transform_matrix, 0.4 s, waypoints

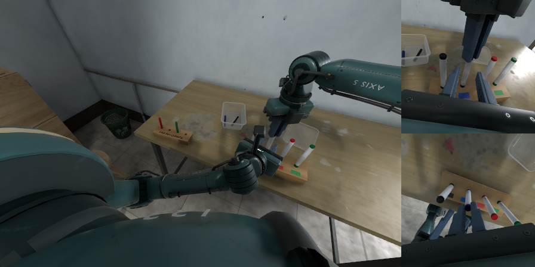R 513 -28 153, 1 0 -100, 56 -83 0, 12. L 471 -18 130, 91 -23 -34, -25 -97 -1, 32. Base. Camera 99 36 496, 63 31 -71, 45 -89 0
right matrix: 0.829 0.559 0.007 0.513 0.559 -0.829 0.005 -0.028 0.009 0.000 -1.000 0.153; gripper: 0.012
left matrix: 0.329 -0.251 0.910 0.471 -0.092 -0.968 -0.234 -0.018 0.940 -0.007 -0.342 0.130; gripper: 0.032
base: 0.000 0.000 0.000

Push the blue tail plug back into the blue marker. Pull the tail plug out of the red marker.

right matrix: 0.829 0.559 -0.003 0.513 0.559 -0.829 -0.002 -0.030 -0.003 0.000 -1.000 0.158; gripper: 0.000
left matrix: 0.331 -0.251 0.909 0.472 -0.092 -0.968 -0.234 -0.019 0.939 -0.006 -0.344 0.129
